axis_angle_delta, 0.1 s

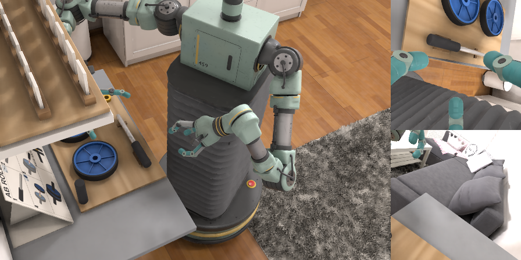R 452 -233 1020, 21 97 -8, 98 -21 -2, 142, tips 0 -100 134, 86 50 135, -86 50 135. L 376 1 975, 15 -73 -67, 27 -62 74, 65, tips 0 41 147, 35 -21 147, -35 -20 147. Base. Camera 1140 375 2026, -59 -26 -76, -48 87 8

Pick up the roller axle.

right position: 0.0 0.0 0.0; thumb: 0.0 0.0 0.0; index: 0.0 0.0 0.0; middle: 0.0 0.0 0.0
left position: -0.6 -3.8 -2.0; rotation: 0.48 0.80 0.35 11.4; gripper: 6.6; thumb: 0.0 0.0 0.0; index: 0.0 0.0 0.0; middle: 0.0 0.0 0.0
base: 0.0 0.0 0.0
